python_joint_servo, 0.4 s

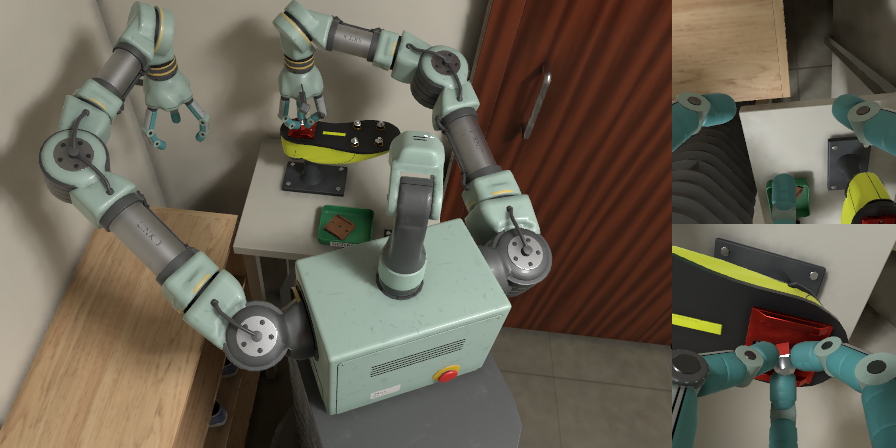R joints 107 6 -90 65 -117 122 149, 555 2 191, 0 0 -100, 65 76 0, 10, tips 0 -12 144, 11 7 144, -12 6 144. L joints 121 37 -104 77 -110 124 -4, 544 261 243, 0 -1 -100, 100 -1 0, 70, tips 0 43 146, 37 -21 147, -37 -21 147. Torso joints 246. Base. Camera -370 238 1069, 57 -20 -79, -31 -95 1
right.servo_j([1.873, 0.102, -1.570, 1.139, -2.048, 2.132, 2.596])
right.gripper.move(0.010)
right.move_thumb(0.000, -0.012, 0.144)
right.move_index(0.011, 0.007, 0.144)
right.move_middle(-0.012, 0.006, 0.144)
left.servo_j([2.108, 0.640, -1.820, 1.346, -1.924, 2.160, -0.075])
left.gripper.move(0.070)
left.move_thumb(0.000, 0.043, 0.146)
left.move_index(0.037, -0.021, 0.147)
left.move_middle(-0.037, -0.021, 0.147)
torso.move(0.246)
base.move(0.000, 0.000, 0.000)

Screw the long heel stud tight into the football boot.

right.servo_j([1.877, 0.101, -1.571, 1.136, -2.046, 2.136, 2.591])
right.move_thumb(0.000, -0.013, 0.144)
right.move_index(0.012, 0.009, 0.144)
right.move_middle(-0.013, 0.007, 0.144)
left.move_index(0.038, -0.022, 0.147)
